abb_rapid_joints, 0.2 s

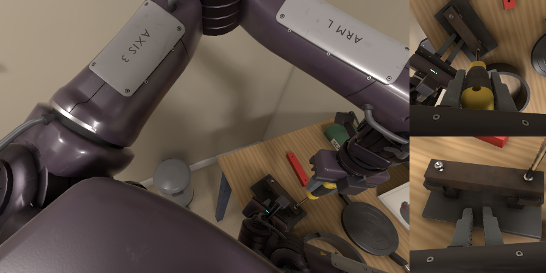R joints 57 25 -117 115 11 -91 -73, 386 -15 884, 73 -6 -68, -8 -100 0, 13. L joints 117 -1 -107 95 -70 25 34, 407 -72 1080, 1 1 -100, 47 -88 0, 33. Torso joints 805. Base. Camera 112 43 1507, 48 35 -80, 60 -80 0
T_ROB_R: MoveAbsJ [57.4,24.7,-116.6,114.9,10.5,-91.2,-73.0], vmax, fine, tool0;
T_ROB_R: g_MoveTo 13.4;
T_ROB_L: MoveAbsJ [117.1,-0.8,-107.4,94.7,-70.5,25.2,33.8], vmax, fine, tool0;
T_ROB_L: g_MoveTo 32.6;
Set_torso [804.9];
Set_base [0.0,0.0,0.0];

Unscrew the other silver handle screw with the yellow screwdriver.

T_ROB_R: MoveAbsJ [56.2,25.3,-116.0,114.1,10.4,-90.1,-73.6], vmax, fine, tool0;
T_ROB_L: MoveAbsJ [116.9,-0.5,-107.4,94.8,-70.1,25.1,60.2], vmax, fine, tool0;
T_ROB_L: g_MoveTo 0.2;
Set_base [0.0,0.1,0.0];
